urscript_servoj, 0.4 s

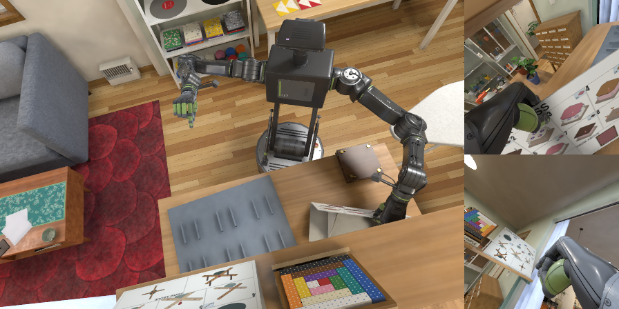R joints 145 88 -107 119 53 -25 51, 477 -331 1381, 90 25 -35, 34 8 94, 0, tips 21 44 80, 17 48 125, 6 44 74, -10 40 67, -22 38 60. L joints 88 55 -60 71 78 -76 15, 610 382 1108, 3 -14 -99, -100 2 -3, 0, tips 15 -34 125, 21 -49 125, 3 -46 124, -12 -46 122, -28 -48 109. Torso joints 413. Base. Camera 898 49 2226, -36 -22 -91, -24 96 -14
servoj([2.5307, 1.5383, -1.8733, 2.0802, 0.9270, -0.4315, 0.8832]) # right
rq_move(255) # right
set_thumb([0.021, 0.044, 0.080]) # right
set_index([0.017, 0.048, 0.125]) # right
set_middle([0.006, 0.044, 0.074]) # right
set_ring([-0.010, 0.040, 0.067]) # right
set_little([-0.022, 0.038, 0.060]) # right
servoj([1.5292, 0.9613, -1.0546, 1.2409, 1.3574, -1.3254, 0.2576]) # left
rq_move(255) # left
set_thumb([0.015, -0.034, 0.125]) # left
set_index([0.021, -0.049, 0.125]) # left
set_middle([0.003, -0.046, 0.124]) # left
set_ring([-0.012, -0.046, 0.122]) # left
set_little([-0.028, -0.048, 0.109]) # left
set_torso([0.413])
set_base([0.000, 0.000, 0.0000])

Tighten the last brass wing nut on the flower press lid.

servoj([2.5302, 1.5354, -1.8736, 2.0778, 0.9260, -0.4311, 0.8847]) # right
set_index([0.018, 0.047, 0.125]) # right
set_ring([-0.010, 0.040, 0.066]) # right
servoj([1.5043, 0.9057, -1.0617, 1.1480, 1.3365, -1.2653, 0.2080]) # left
set_thumb([0.017, -0.059, 0.115]) # left
set_index([0.019, -0.034, 0.119]) # left
set_middle([0.005, -0.042, 0.122]) # left
set_ring([-0.012, -0.045, 0.121]) # left
